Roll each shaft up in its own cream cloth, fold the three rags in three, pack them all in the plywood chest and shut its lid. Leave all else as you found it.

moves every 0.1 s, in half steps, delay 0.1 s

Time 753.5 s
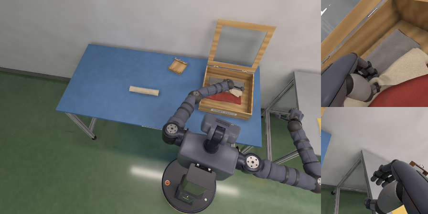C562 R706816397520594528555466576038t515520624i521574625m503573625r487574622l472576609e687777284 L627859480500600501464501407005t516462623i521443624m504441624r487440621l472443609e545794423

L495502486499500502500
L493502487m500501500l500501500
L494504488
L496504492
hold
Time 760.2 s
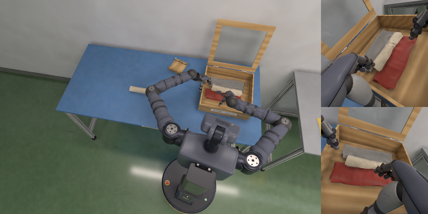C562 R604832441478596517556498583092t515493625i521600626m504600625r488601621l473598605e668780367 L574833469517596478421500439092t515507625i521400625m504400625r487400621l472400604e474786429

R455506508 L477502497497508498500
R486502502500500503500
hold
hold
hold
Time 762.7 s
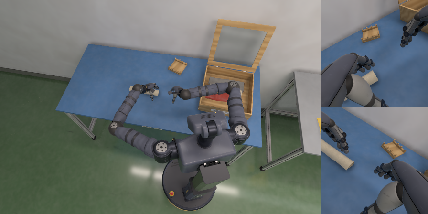C562 R503833448469595497490500600092t515493625i521600626m504600625r488601621l473598605e597783439 L468833452530595491472500404092t515507625i521400625m504400625r487400621l472400604e417788354

L500498497 B506500585
B506500585
B506500584
B506500583
B506500582
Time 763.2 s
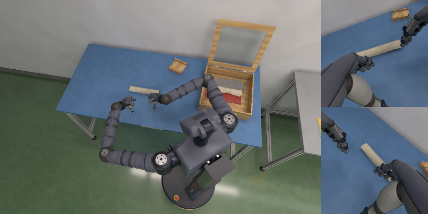C562 R464833430472595487460500591092t515493625i521600626m504600625r488601621l473598605e556783450 L430833422531595501503500400092t515507625i521400625m504400625r487400621l472400604e412788313

B506500580
B506500577
B505500573
L502500501 B505500569
B505500565
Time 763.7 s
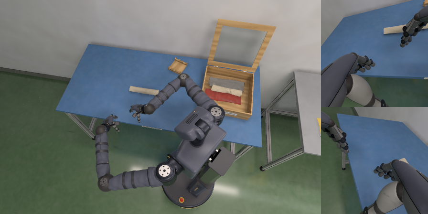C562 R436833403477595480435500576092t515493625i521600626m504600625r488601621l473598605e518783449 L405833385530595510532500405092t515507625i521400625m504400625r487400621l472400604e419788277

R502500501 B504500560
B504500555
B504500550
B504500545
R502500501 B503500538
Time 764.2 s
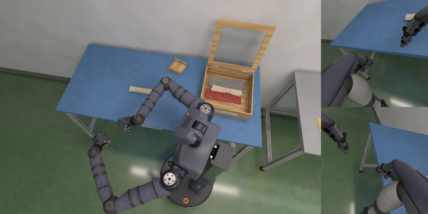C562 R421833380481595475421500562092t515493625i521600626m504600625r488601621l473598605e497783444 L395833357527595516550500413092t515507625i521400625m504400625r487400621l472400604e428788257

L500500503 B502500532
B502500525
B502500519
R500500503 B501500512
R502500504 L502500504 B500500506
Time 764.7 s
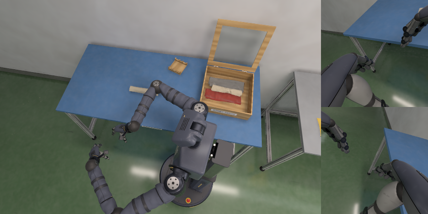C562 R415833366484595473415500552092t515493625i521600626m504600625r488601621l473598605e482783437 L391833340525595519560500420092t515507625i521400625m504400625r487400621l472400604e436788243

B505500501
R502498501 B517500499
B532500499
L489506504498500499500 B544500501
B552500501
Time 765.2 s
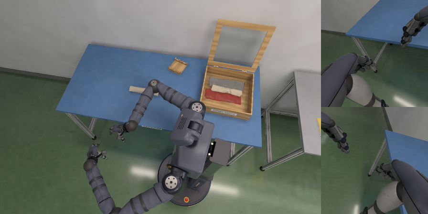C562 R407832369484595474415500552092t515493625i521600626m504600625r488601621l473598605e471783442 L383832343524595519560501420092t515507625i521400625m504400625r487400621l472400604e424788248

B556500501
B555500500
B549500500
B540500500
B527500500
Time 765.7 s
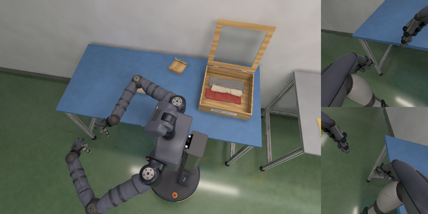C562 R379833380484595473415501552092t515493625i521600626m504600625r488601621l473598605e445783452 L355833354525595519560500420092t515507625i521400625m504400625r487400621l472400604e398788258

B512500499
B502500495
B500500486
B501500475
R497504508 B502500466
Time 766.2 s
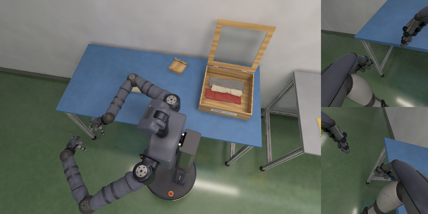C562 R376832383483595474416500554092t515493625i521600626m504600625r488601621l473598605e445783455 L352832358525595519558501419092t515507625i521400625m504400625r487400621l472400604e392788263

B503500458
L499502504 B504500450
B504500443
B504500438
R502498501 L502498501 B505500432
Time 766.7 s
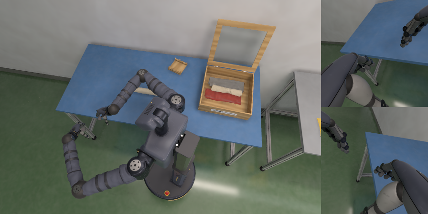C562 R383833408479595477427500568092t515493625i521600626m504600625r488601621l473598605e467783465 L355833387528595513542500409092t515507625i521400625m504400625r487400621l472400604e377788287

R500500503 L500500503 B505500427
B505500423
B506500421
B506500420
B505500420
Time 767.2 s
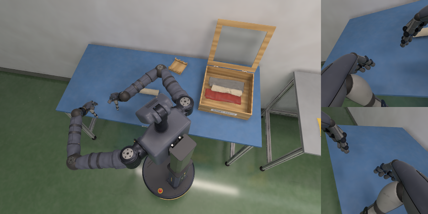C562 R404833441473595484449500586092t515493625i521600626m504600625r488601621l473598605e501783472 L371833430531595505515500401092t515507625i521400625m504400625r487400621l472400604e363788328

B505500421
B506500423
B506500427
B505500431
B504500437
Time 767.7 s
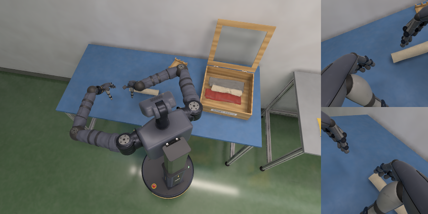C562 R434833467470595492476500597092t515493625i521600626m504600625r488601621l473598605e535783469 L399833466531595495486500401092t515507625i521400625m504400625r487400621l472400604e362788370

B504500444
R500498497 B504500451
B503500459
L498500499 B502500468
R497500498 L497500498 B502500477
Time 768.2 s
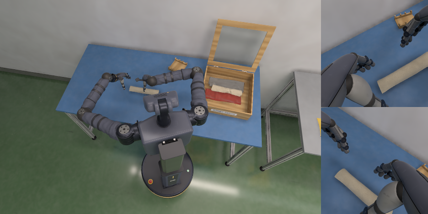C562 R457833479469595498495500600092t515493625i521600626m504600625r488601621l473598605e555783463 L422833485529595490467500406092t515507625i521400625m504400625r487400621l472400604e367788395

B501500486
L497500498
R498500499
hold
hold
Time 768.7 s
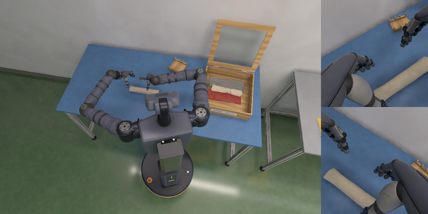C562 R461833481469595499499500600092t515493625i521600626m504600625r488601621l473598605e557783461 L426833487529595489464500407092t515507625i521400625m504400625r487400621l472400604e368788398

hold
R508522503 L508522503
R514544505 L514544505
R518554506 L517554508
R518554506500502500500 L515554509500502500500
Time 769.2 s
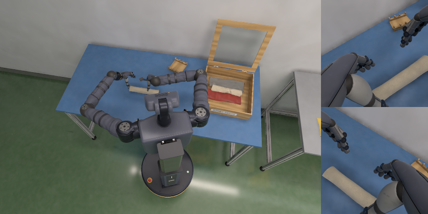C562 R463839481469595499499500600092t515493625i521600626m504600625r488601621l473598605e559787461 L428839488529595489464500407092t515507625i521400625m504400625r487400621l472400604e370791400

R518554506e512526494 L518554506
R515552507e509522495 L516552505
R514552505e509522495 L515552507502500501500
R512554504 L511554506
R509554505 L508554506
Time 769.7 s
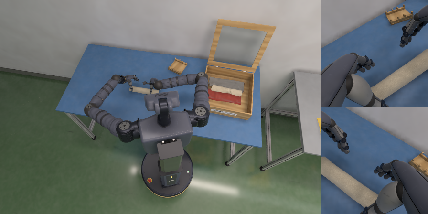C562 R467854483469595499499500600092t515493625i521600626m504600625r488601621l473598605e562794459 L432854490529595489463500407092t515507625i521400625m504400625r487400621l472400604e374798403

R505554504 L505554504
R503556502 L502554501e512520507
R501552498 L501552498
R501530498 L501532498
hold
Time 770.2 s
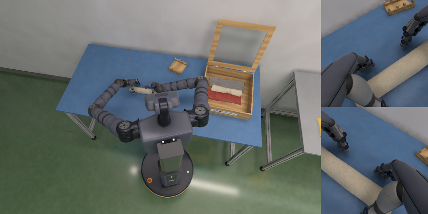C562 R468868484469595499499501600092t515493625i521600626m504600625r488601621l473598605e562802457 L433869490529595488463500407092t515507625i521400625m504400625r487400621l472400604e377804404

R500500500
L500498500
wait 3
L502498501
R499500502
hold
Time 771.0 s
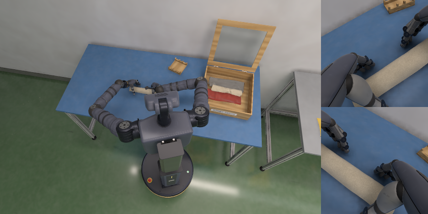C562 R468869484469595500499500600092t515493625i521600626m504600625r488601621l473598605e561802457 L433869491529595489463500407092t515507625i521400625m504400625r487400621l472400604e377803404

hold
hold
Rt500508500i500492500m500492500r500491500l499481504 Lt500493500i500508500m500508500r500509500l500501501
R501498498t500511500i500489500m500488500r500487500l499478504 Lt500489500i500512500m500512500r500513500l500504502
Rt500510500i500490500m500488500r500487500l500481502 L500498500t500490500i500511500m500512500r500512500l500505503
Rt500509499i500491499m500488500r500488500l500487500 Lt500491500i500511500m500512500r500512500l500508503
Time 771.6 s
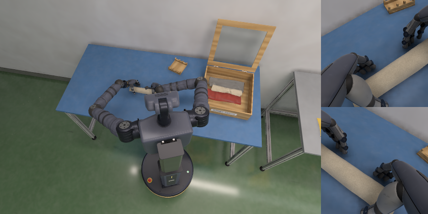C562 R468869484469595500499500600072t515503625i521590626m504590625r488589621l472577609e561802457 L433868491529595489463500407072t515497625i521411626m504410625r487411621l472403606e377803404

Rt500510500i500490500m500488500r500488500l500490500 Lt500490500i500511500m500512500r500512500l500508503
Rt500510500i500490500m500488500r500488500l500495500 Lt500490500i500511500m500512500r500512500l500512502
Rt500511500i500488500m500488500r500488500l500496500 Lt500491500i500511500m500512500r500512500l500510500
Rt500510500i500488500m500488500r500488500 Lt500491500i500512500m500513500r500512500l500508499
Rt500510500i500487500m500489500r500490500 Lt500491500i500512500m500511500r500507500l500508499
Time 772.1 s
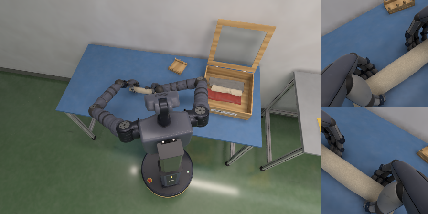C562 R468869484469595500500500600040t515518625i521573626m504571625r488571621l472567609e561802457 L433868491529595489463500407041t515484625i521428626m504429626r487430622l473421609e377803404

Rt500511500i500494500m500495500r500495500 Lt500490500i500506500m500506500r500505500l500511500
R500500500t500504500m500499500r500497500 Lm500501499r500504500l500512500
Rt500510498i500492498m500497499r500495500l501495500 Lt501490498i500508498m500504499r500508500l500513500
Rt501517496i499487497m500493498r500494500 Lt501482496i500514497m500508498r500508500l500510500
Rt501523494i499485496m500492498 Lt502477494i500516496m500509498
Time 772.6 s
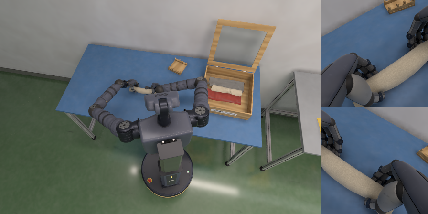C562 R468869484469595500500500600033t515520625i521570626m504566626r488562622l473563609e561802457 L433868491529595489463500407034t515482625i521431626m504434626r487438622l472438609e377803404

Rl500498500
Rt501517496i500489497m500495498
Rt500512498i500491499m500496499
Li499515496
Ri500491498 Lm501508497
Ri500490498m500496499r500497500l500499500
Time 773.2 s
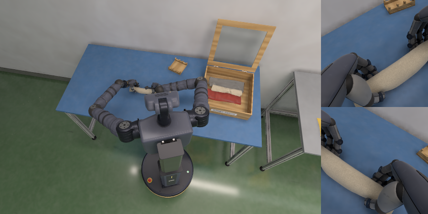C562 R468869484469595500500500600033t515520625i521569627m504565626r488561622l473561609e561802457 L433868491529595489463500407033t516481625i521432626m504435626r487439622l472440609e377803404

Rt500514498
Rm500496499
Rt501517496i500489497m500495498
Rt501518496r500497499
hold
Rt501519496i499489497
hold
Ri499488497m501495498
Rt501520496
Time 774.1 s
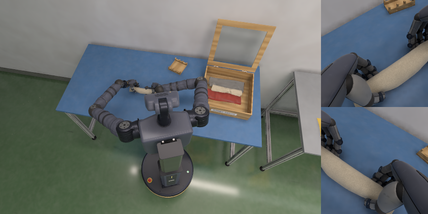C562 R468869484469595500499500600032t515519625i521568626m504564625r487560622l473560609e561802457 L433868491529595489463500407033t516482625i521432626m504435626r487440622l472440609e377803404

L501498498r501504498
hold
R500500497t501521495
Rt501522495i500487497m500494498 Lr500503499
Rt501523495
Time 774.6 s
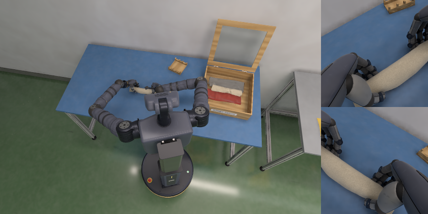C562 R468869484469595500500500600032t515519625i521568626m504564626r487560622l473560609e561802457 L433869491529595489463500407033t516482625i521433626m504436626r487440622l472440609e377803404

Rt501524495i500486497
hold
Rt501524494i500486496
R500500500500500500500t501525494m500493498
Rl500499500
Ri499485496r501497499
hold
Ri499486496
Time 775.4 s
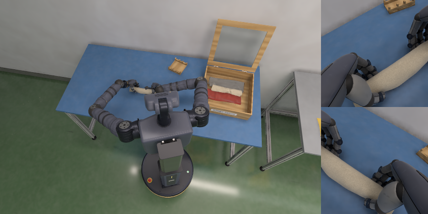C562 R468869484469595500500500600032t515519625i521568626m503564626r488560622l472560609e561802457 L433868491529595489463500407032t516482625i521433626m504436626r487440622l472440609e377803404

Rt501524494r500497499
hold
R500494500e500490503 L501494498
R500488500t501522495i500487497m501494498 L501486498
R500482500t501521496i500488497m501495498 L500480500
R501480498t501523495i500487497m501494498 L501480498
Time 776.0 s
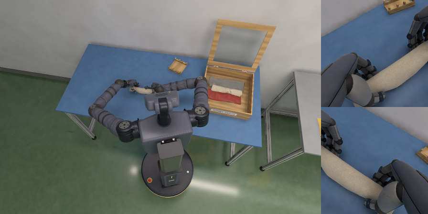C562 R468867484469595500500500600032t515519625i520568626m504564626r487560622l472559609e562800458 L433867491529595489463500407032t516482625i521433626m504436626r487440622l472440609e376802404

R500478497t501524494i500486496 L501480498
R498480499t501525494 L498482499
R500488500 L500486500
R500494500
hold
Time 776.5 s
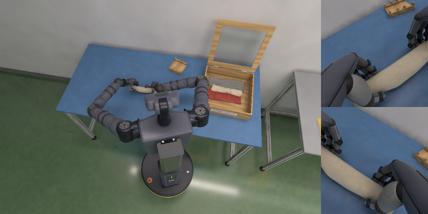C562 R468863484469595500500500600032t516519625i521568626m504564626r487560622l472559609e562799458 L433863491529595489463500407032t516482625i521433626m504436626r487440622l473440609e376801404

hold
hold
hold
hold
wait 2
Rm500493497
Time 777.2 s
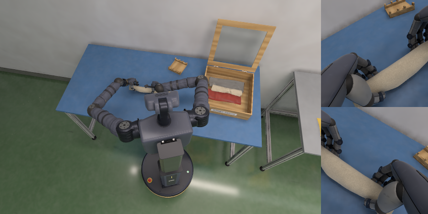C562 R468863484469595500500500600032t516519625i521568626m504564626r487560622l472559609e562799458 L433863491529595489463500407032t516482625i521433626m504436626r487440622l472440609e376801404

hold
hold
hold
hold
hold
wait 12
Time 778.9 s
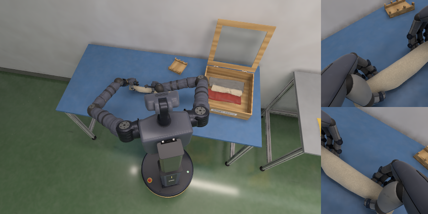C562 R468863484469595500500500600032t515519625i521568626m504564626r487560622l472559609e562799458 L433863491529595489463500407032t517482625i521433626m504436626r487440622l473440609e376801404

hold
hold
hold
hold
hold
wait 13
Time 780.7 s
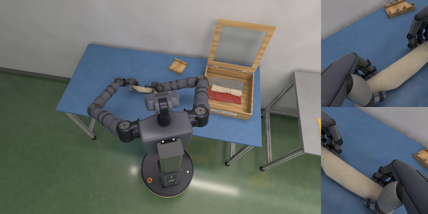C562 R468863484469595500500500600032t515519625i521568626m504564626r487560622l472559609e562799458 L433863491529595489463500407032t517481625i521433626m504436626r487440622l472440609e376801404

hold
hold
hold
hold
hold
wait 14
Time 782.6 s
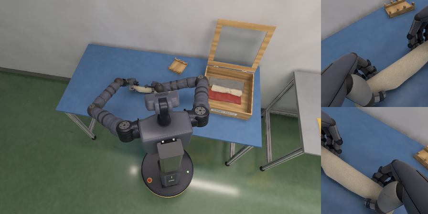C562 R468863484469595500500500600032t515519625i521568626m504564626r487560622l472559609e562799458 L433863491529595489463500407032t518481625i521433626m504436626r487440622l473440609e376801404

hold
hold
hold
hold
hold
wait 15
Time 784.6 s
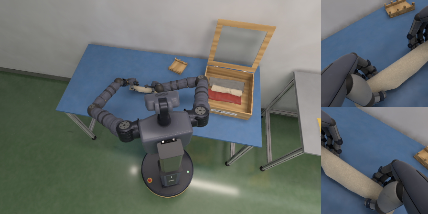C562 R468863484469595500500500600031t515519625i521568626m504563625r487560622l472559609e562799458 L433863491529595489463500407032t518481625i521433626m504436626r487440622l473440609e376801404

hold
hold
hold
hold
hold
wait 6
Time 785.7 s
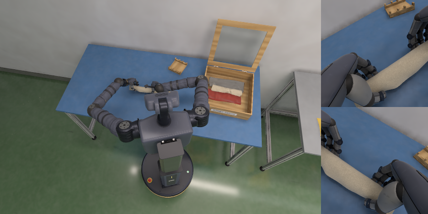C562 R468863484469595500500500600032t515519625i521568626m504563625r487560622l472559609e562799458 L433863491529595489463500407032t518481625i521433626m504436626r487440622l473440609e376801404

hold
hold
hold
hold
hold
hold
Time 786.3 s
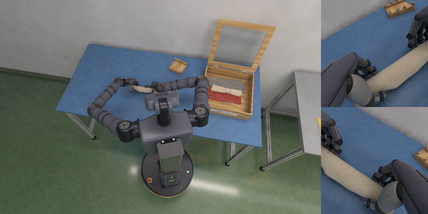C562 R468863484469595500500500600031t515519625i521568626m504563625r487560622l472559609e562799458 L433863491529595489463500407032t518481625i521433626m504436626r487440622l473440609e376801404

hold
R504474501500498500500 L504474498500498500500
R508450503500496500500e514468505 L507450498500496500500
R514442508500492500500e526456505 L512440497500494500500
R521446512497488500500 L520444498497490500500
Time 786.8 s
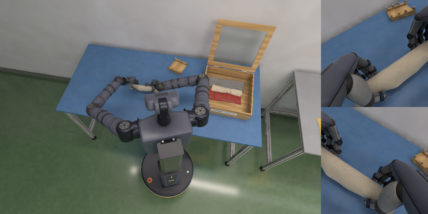C562 R470855485469595499497500600031t515519625i521568626m504563625r487560622l472559609e565793459 L435855491529595490466500406032t518481625i521433626m504436626r487440622l473440609e374797404

R528450516497484500500t501522495i500488497m500495498 L525448497497484500500
R531454522497480500500t501524495i500487497m500494498 L530452498500482500500e500470510
R536458525497478500500t501525494i500486497 L534458499498480499500
R539460528497478500500 L538460497497478500500
R542464528497474500500t501524494m501494498 L544466496497476500500
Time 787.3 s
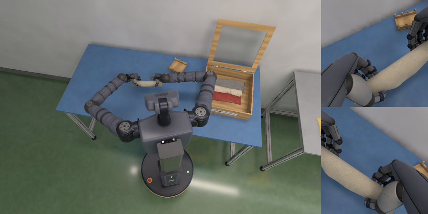C562 R478843491470595491479502598031t515520625i521568626m503563626r487560622l472559609e577784457 L443843490530595493483498401032t518481625i521433626m504436626r487440622l473440609e375791406

R542466530497472500500t501522495i499486496 L546468496497474500500
R544472532497472500500t501521495i499487496e534472486 L549472495497474500500
R543476533498472499500t500520496i499488497m500495498e527474488 L551474496498472499500
R543478533498472499500 L551478496497472498500
R541480532497472500500 L552480498497472498500l500501500
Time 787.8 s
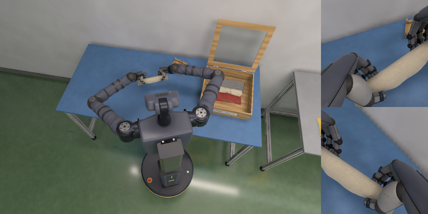C562 R490836500474595482454505589031t516520625i521568626m504564626r487560622l472559609e587778453 L456836490532595499509495401032t517481625i521433626m504436626r487440622l473440609e380789414

R541484532497472500500 L552484498498472499500
R539490531498472499500 L554488496497474500500e546494538
R535494527498474499500t500519496 L551492496497476500500e549494538
R532494525498476499500 L547494498498476499500e547498534
R527498521498478499500 L542498498497478498500e545502530
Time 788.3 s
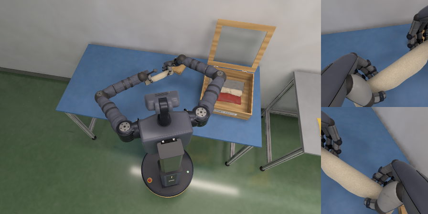C562 R500834508480594474434507575031t516520625i521568626m504564626r487560622l472559609e588780452 L470833490532594505534493406032t517481625i521433626m504436626r487440622l472441609e392788424

R524496518498480499500t500518496 L537498498498482499500e543502526
R519498515498482499500 L532500497498486499500e537500521
R516498512500486497500 L527500498498488499500
R511498509500492497500t500519496 L518498499500492500500
R506498505500494500500t501520496i500488497 L511498499500494500500
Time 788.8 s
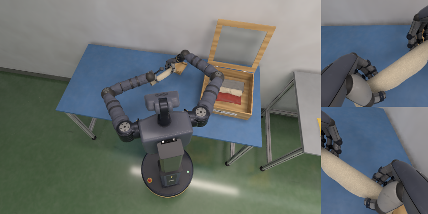C562 R506834513485594470424509565031t516520625i520568626m504563626r487560622l472559609e585782454 L478833490532594508546492412032t517481625i521433626m504436626r487440622l472441609e401788429

Rt501521496
L501498498
hold
Rt500520496
Rt500519496
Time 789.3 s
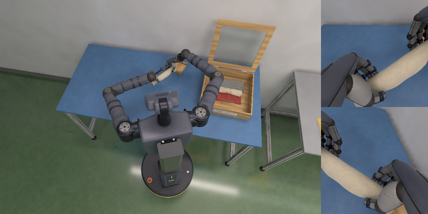C562 R506834513485594470423508564031t516520625i521568626m504564626r487560622l472559609e585782454 L479833490532594509547492412032t517481625i521433626m504436626r487440622l472441609e402788429

Rt500518496i500489497
hold
Rt500517496r500498499
Rt500518496
Rt501520496i500488497
Rt501523495i500486497m501494498
Rt501524494i500486496r501497499
